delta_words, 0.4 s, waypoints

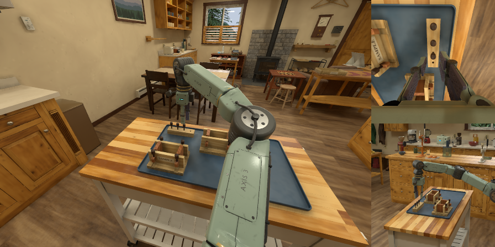R -8 351 587, 0 100 0, 24 0 97, 30. Base. Camera 1370, 0 55 84, 100 0 0

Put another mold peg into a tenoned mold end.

R down 24 away 1 tipaway 0
